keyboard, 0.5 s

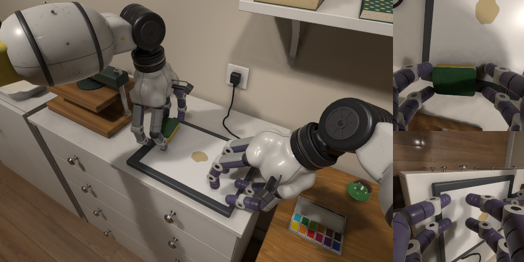R 94 528 397, -49 82 29, -71 -57 42, 29, tips 29 -28 234, 29 27 234, -29 27 234, -29 -28 235. L -100 531 622, 7 99 9, -36 11 -93, 109, tips 30 67 235, 29 -67 235, -29 -67 234, -29 67 234. Camera 585, 1 66 75, 100 -1 0

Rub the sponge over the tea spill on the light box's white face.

R> z2 L> a3 f1 s9 k1
